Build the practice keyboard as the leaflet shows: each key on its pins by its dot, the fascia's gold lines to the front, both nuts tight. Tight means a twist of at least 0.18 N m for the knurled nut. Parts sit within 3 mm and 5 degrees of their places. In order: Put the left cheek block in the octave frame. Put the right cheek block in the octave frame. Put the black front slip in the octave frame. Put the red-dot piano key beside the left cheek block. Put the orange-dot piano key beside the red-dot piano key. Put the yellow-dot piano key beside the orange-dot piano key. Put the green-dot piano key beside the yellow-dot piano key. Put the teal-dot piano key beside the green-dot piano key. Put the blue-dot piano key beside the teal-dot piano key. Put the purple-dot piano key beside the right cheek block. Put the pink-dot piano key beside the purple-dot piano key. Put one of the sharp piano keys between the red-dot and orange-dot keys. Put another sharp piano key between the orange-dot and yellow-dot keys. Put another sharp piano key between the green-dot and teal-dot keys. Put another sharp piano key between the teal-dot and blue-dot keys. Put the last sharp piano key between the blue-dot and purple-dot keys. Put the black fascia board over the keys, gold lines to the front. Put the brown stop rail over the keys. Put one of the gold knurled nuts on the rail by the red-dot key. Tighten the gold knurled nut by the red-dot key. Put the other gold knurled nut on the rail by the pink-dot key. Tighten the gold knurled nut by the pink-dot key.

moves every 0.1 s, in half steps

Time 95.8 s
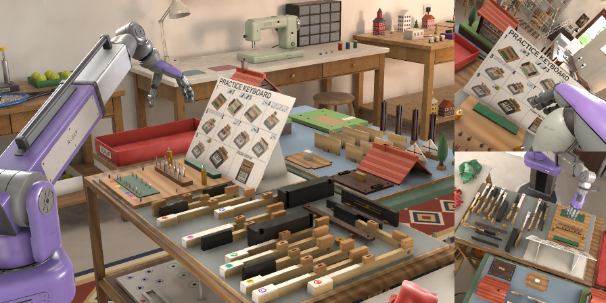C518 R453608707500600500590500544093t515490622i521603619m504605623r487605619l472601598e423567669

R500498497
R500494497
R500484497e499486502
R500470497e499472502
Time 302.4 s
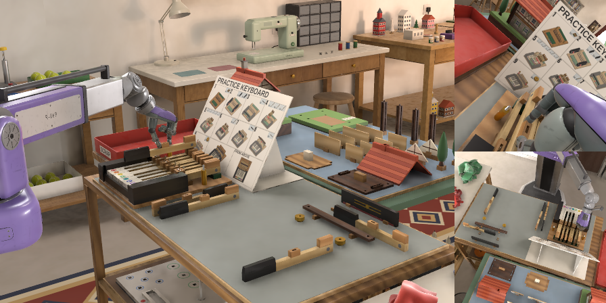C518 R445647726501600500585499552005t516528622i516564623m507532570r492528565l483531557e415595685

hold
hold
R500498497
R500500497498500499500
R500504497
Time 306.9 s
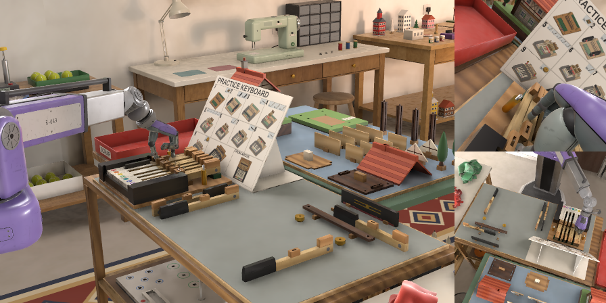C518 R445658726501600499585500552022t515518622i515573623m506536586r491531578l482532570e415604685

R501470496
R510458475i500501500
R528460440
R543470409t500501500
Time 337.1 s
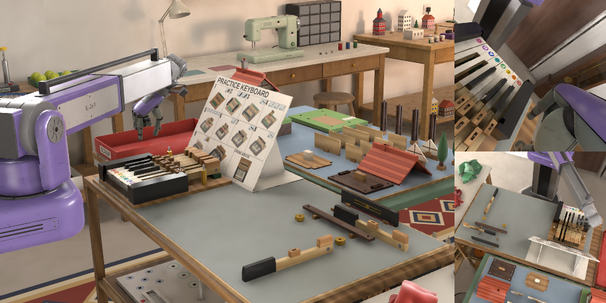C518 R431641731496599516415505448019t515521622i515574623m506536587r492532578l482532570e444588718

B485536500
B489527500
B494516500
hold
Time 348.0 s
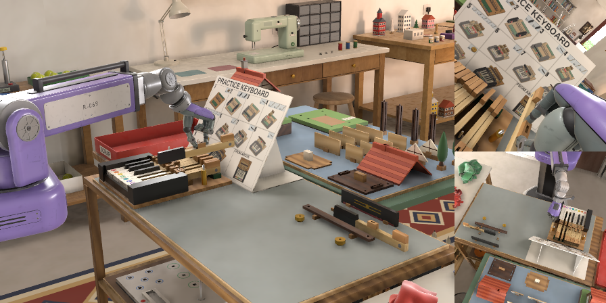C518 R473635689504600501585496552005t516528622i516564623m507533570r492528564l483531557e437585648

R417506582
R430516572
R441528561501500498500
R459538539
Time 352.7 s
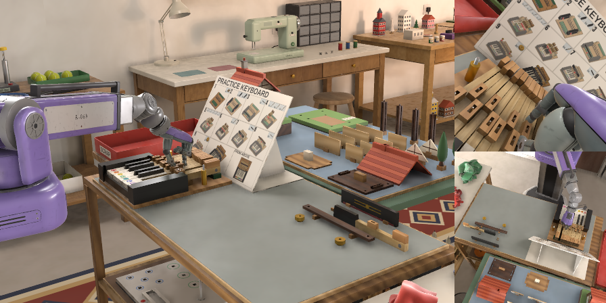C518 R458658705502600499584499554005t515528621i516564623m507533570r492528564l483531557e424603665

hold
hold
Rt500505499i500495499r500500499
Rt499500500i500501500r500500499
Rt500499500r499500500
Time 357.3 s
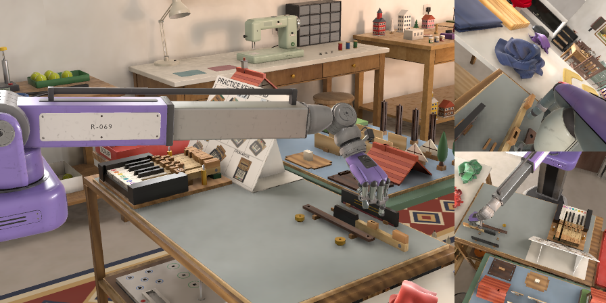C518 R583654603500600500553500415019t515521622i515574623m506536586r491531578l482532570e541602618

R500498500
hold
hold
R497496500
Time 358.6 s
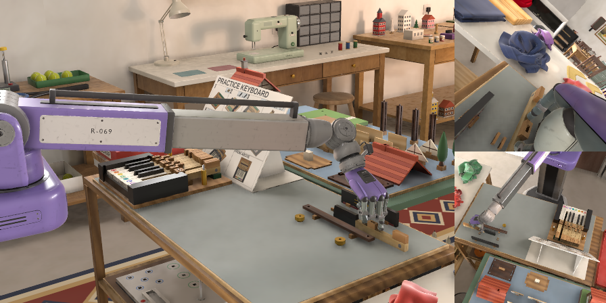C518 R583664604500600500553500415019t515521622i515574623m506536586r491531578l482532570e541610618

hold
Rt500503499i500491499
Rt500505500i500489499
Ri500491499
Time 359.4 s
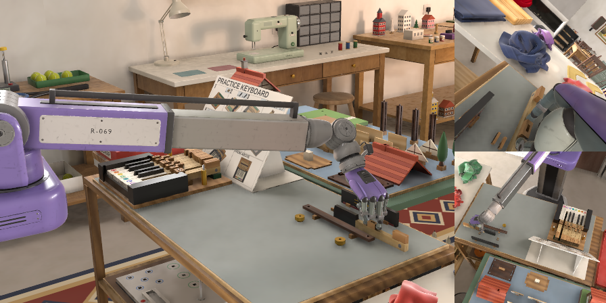C518 R583664604500600500553500415011t515526622i515568623m506536586r491531578l482532570e541610618

R498500499500500500500t500505500
Rt500501500
Rt501505498i501496499m500499499r500500498l501500499
R500500497t501509497i501491499m500498496r500499496l501499497
Rt501511496i501489498l502499496
Rm500498496r500499496l502499496
Rt501510497i501490498m500498496r500499496l502500496
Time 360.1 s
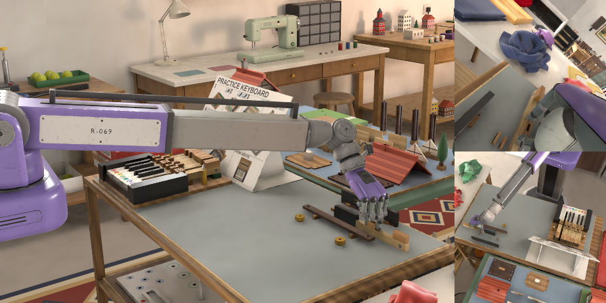C518 R583664604500600500553500415005t515530621i515567622m506535583r492530575l483531566e541610618

R498488499m500498496r500499496l501499496
R498474499m500499496r500499496l501499496
R498456499m500499496r500499496l501499496
R498440499m500499496r500499496
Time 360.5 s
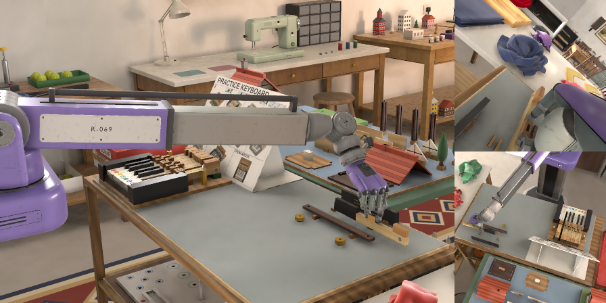C518 R583658604500600500553500415004t515530621i515567622m507533577r492529570l484530560e541606618

R498438499m500499496r500499496l500500498
R498448499m500499496r500499496
R498466499
R500482500m500500497r500500496l500501499
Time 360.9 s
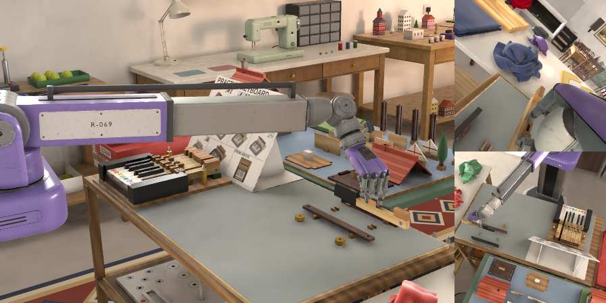C518 R583649604500600500553500415004t515530621i515567622m507532574r492528567l483530559e541597618

hold
R498498499
Rm500500498r500501498l501501500
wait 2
R497498497
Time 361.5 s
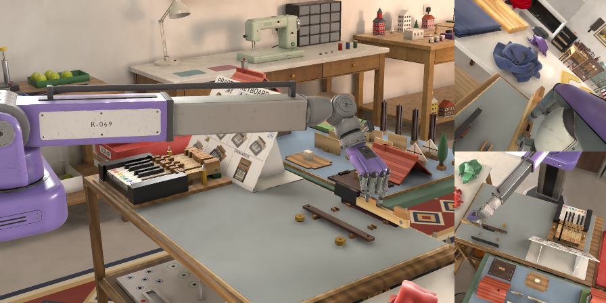C518 R583649604500600500553500415004t515530621i515567622m507532570r492529565l483531557e541597618

hold
hold
hold
R492482504500498500500
R481464511500494500500
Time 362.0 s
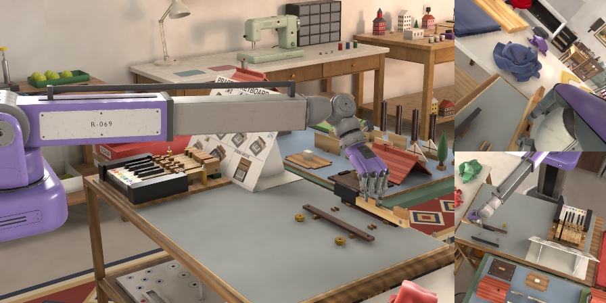C518 R583648604500600500554500416004t515530621i515567622m507532570r492529565l484531557e540596618

R453460526500486500500
R427466544500476500500
R405476557500470500500
R397488561500468500500
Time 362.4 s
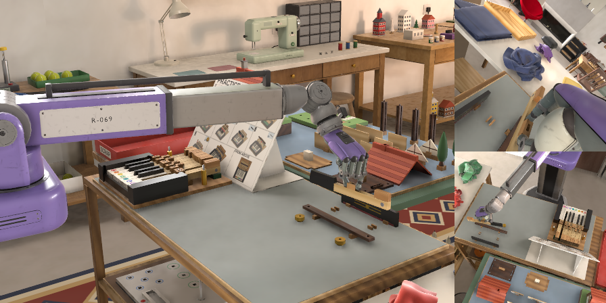C518 R569641612500600500566500425004t515530621i515567622m507532570r492529565l484531557e524590622

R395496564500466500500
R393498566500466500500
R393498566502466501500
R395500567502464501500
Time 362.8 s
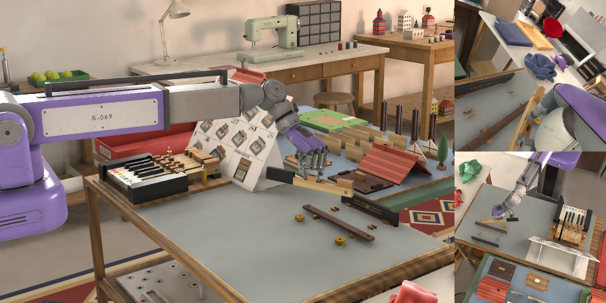C518 R546641627501600499583499444004t515530621i515567622m507532570r492529565l484531557e498590628

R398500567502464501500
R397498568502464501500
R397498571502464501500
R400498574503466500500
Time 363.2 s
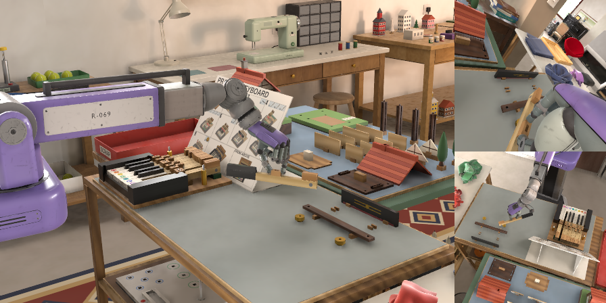C518 R527641640501600499594499465004t515530621i515567622m507532570r492529565l484531557e475590634

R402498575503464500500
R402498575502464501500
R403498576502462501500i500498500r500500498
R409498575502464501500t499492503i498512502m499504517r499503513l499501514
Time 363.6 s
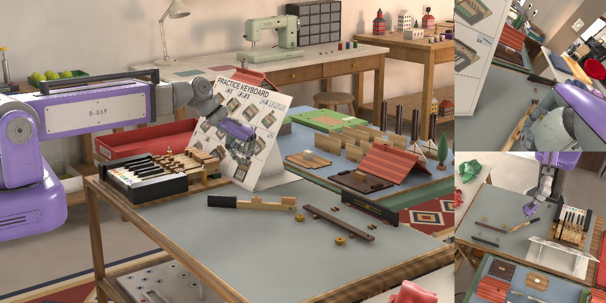C518 R503641658502600500600498495000t516540619i517557621m507532570r492529565l484531557e455590639

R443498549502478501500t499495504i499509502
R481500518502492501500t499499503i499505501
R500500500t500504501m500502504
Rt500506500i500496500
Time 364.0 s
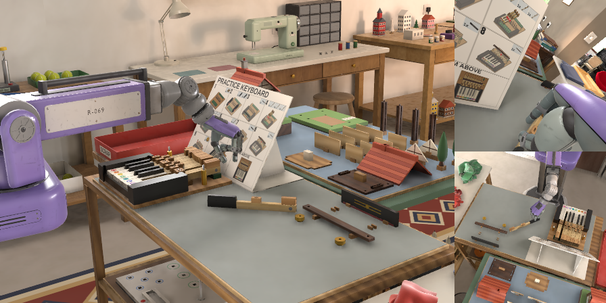C518 R495641665502600500600498505000t515537622i515565623m506536587r491532578l482532570e449590642

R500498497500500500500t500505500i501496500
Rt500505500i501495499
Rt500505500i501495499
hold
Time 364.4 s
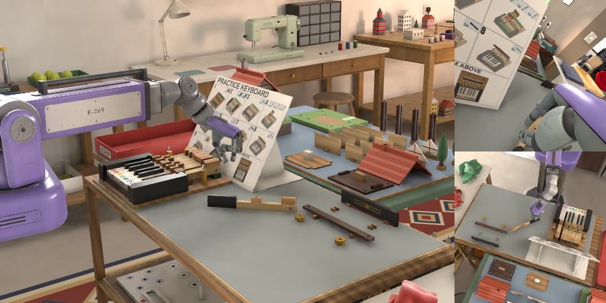C518 R495641665502600500600498505000t515540623i516559622m506537587r491532579l482532570e449590642

Ri500499500
Rt500499499
R512500489500504500500t499493499i499504501
R527504476502512501500t499490499i499507501
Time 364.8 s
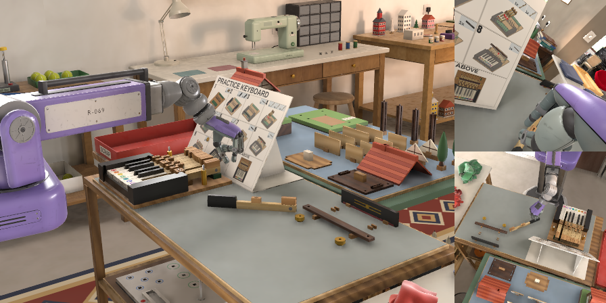C518 R497641663501600500600499502000t515537623i516560622m506537587r491532579l482532570e450590641

R547510458502522501500t500488499i499510501
R562516442502530501500t500488500i499511501
R565530442502530501500t500489500i499509501
R558544447500526500500t500493500
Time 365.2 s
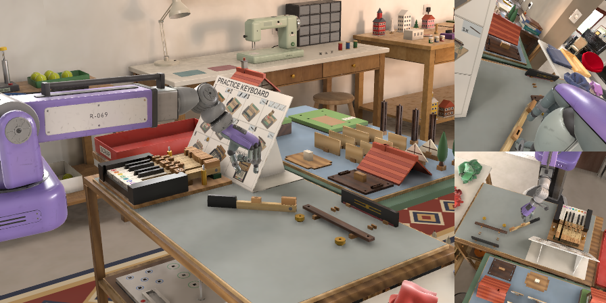C518 R508645654500600502599500485014t515525622i515571623m506536587r491532579l482532570e460593638

R540548463500518500500i500503500
R519548479500510500500
R505532494
hold
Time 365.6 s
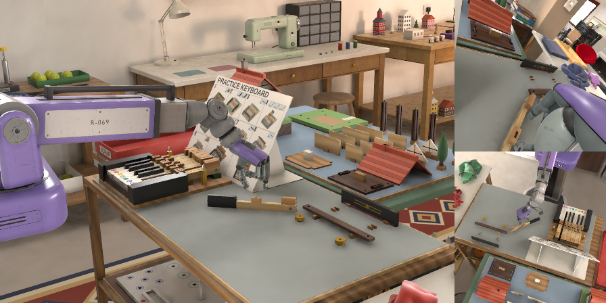C518 R514655649500600502597500476019t515521622i515574623m506536587r491532579l482532570e466601636

R498500499
hold
hold
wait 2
R500516497
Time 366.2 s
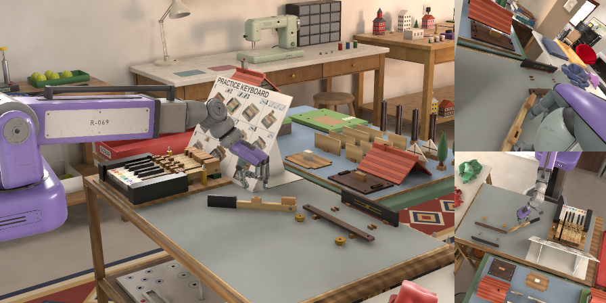C518 R514655649500600501597500476019t515521622i515574623m506536587r491532579l482532570e466601636

R500534497
R500542497499500502500
R498538499
R498524499
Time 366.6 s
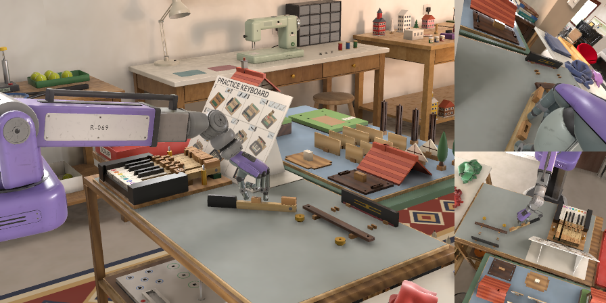C518 R513663649500600501597501476019t515521622i515574623m506536587r491532579l482532570e466608637

hold
hold
Rt500503500i500493500
Rt500506500i501489499
hold
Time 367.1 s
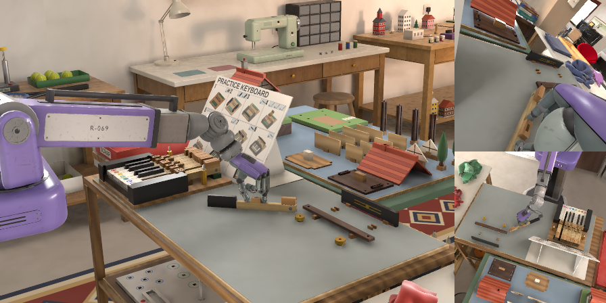C518 R513664649500600501597501476014t515523622i515568623m506536587r491532579l482532570e466608637

Rt500505500
Rt499500500i500502500
Rt500504499i500498500m500500499r500499498
Rt501509497i501492498m500498496r500499496l501500497
Rt501512497i501488498l501499496
Rt501511497m500498496r500499496l502499496
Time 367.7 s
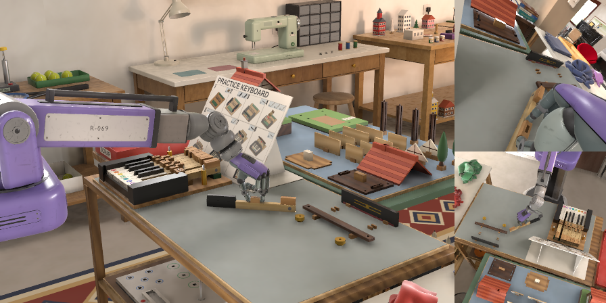C518 R513664649500600501597501476007t515528622i516564622m506535584r491531576l483532567e466608637

Rm501498496r500499496l501499496
R501496498t501512497i502489498m501498496r500499496l501499496
R501482498m500499496r500499496l501499496
R500464497m500499496r500499496l501500496
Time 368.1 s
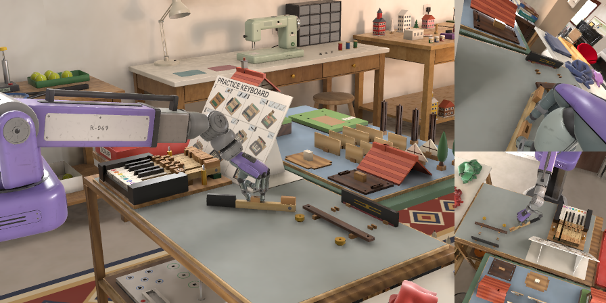C518 R514663649500600501597501476006t515527622i516563622m507533579r492530572l483530562e466607637

R498448499m500499496r500499496
R498440499t501513496m500499496r500499496l500500498
R500444497m500499496r500499496l500500498
R500456497
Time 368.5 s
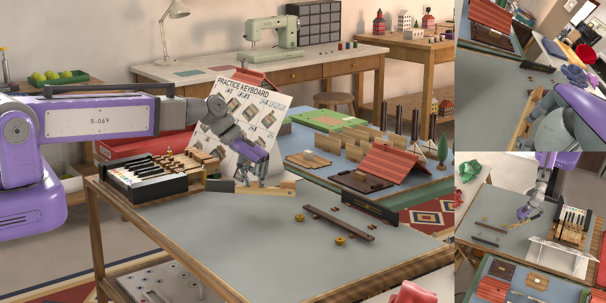C518 R513651649500600501597501476005t515527622i516563622m507532574r492529568l483530559e466598636

R500476497m500500497r500500496l500501499
hold
hold
Rm500501498r500500497
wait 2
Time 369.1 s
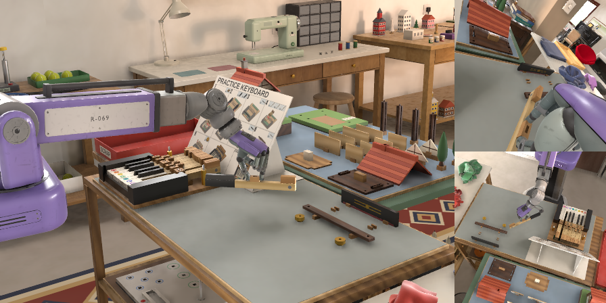C518 R514649649500600501597501476006t515527622i516563622m507533570r492529564l483531557e466596636

hold
R501498498
hold
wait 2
R493482502498498499500
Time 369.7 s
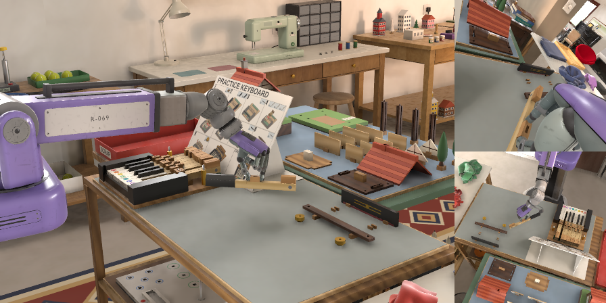C518 R514649649500600501597501476006t515527622i516563622m507533570r492529564l483531557e466596636

R486466512498494499500
R464460532500486500500t503512497i501490498l501500500
R443466555500476500500
R427478569500468500500
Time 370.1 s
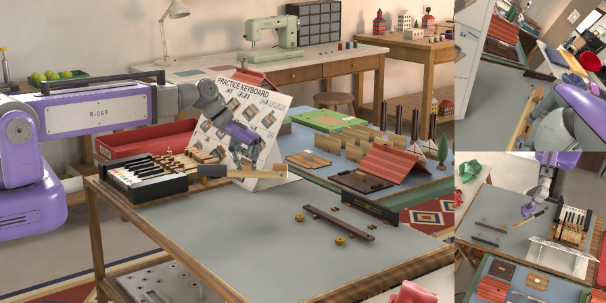C518 R507642656500600500599500486006t516527622i516563622m507533570r492529564l483531556e459590640

R416490579501464498500t501513496
R414496582503464500500
R412498584502464501500
R412498584502462501500
